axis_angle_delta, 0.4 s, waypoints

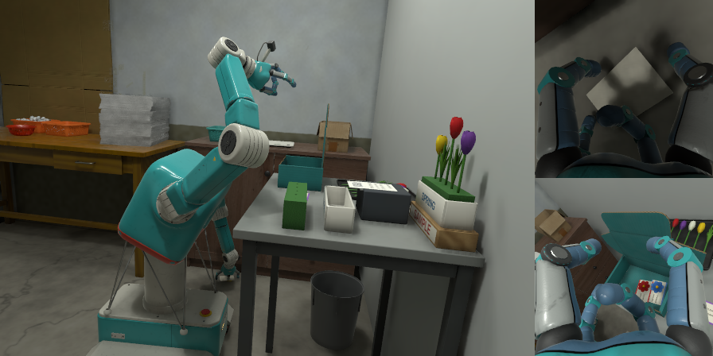R 415 -133 1092, 75 56 -34, -4 -47 -88, 10, tips 0 -40 123, 41 0 127, 0 -17 79, -40 0 124. L 143 637 20, -13 47 -87, 96 28 1, 112, tips 0 64 124, 40 0 123, 0 -62 123, 17 0 79. Base. Camera 444 -1220 1043, -5 98 -21, 100 7 6

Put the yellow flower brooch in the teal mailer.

right gripper: 0.9; thumb: 0.0 0.1 0.1; index: 0.0 0.0 0.0; middle: 0.0 0.0 0.0; ring: 0.0 0.0 0.0
left position: 0.0 0.0 -0.6; rotation: 0.83 0.20 -0.53 0.1; gripper: 11.3; index: 0.0 0.0 0.0; middle: 0.0 0.0 0.0; ring: 0.0 0.0 0.0
base: 0.0 0.0 0.0
